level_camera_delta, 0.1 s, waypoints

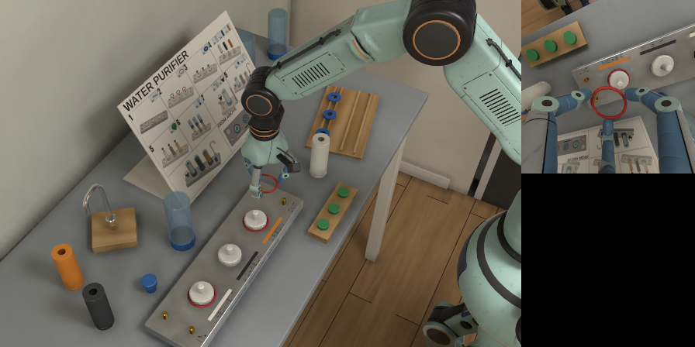R 5 1034 896, 0 100 0, -98 0 -18, 56, tips 0 -36 146, 31 18 146, -32 18 146. Base. Camera 1189, 0 75 66, 100 0 0

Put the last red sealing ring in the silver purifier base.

R446524419500474500499t500500500i499500500m500500500 B500500500
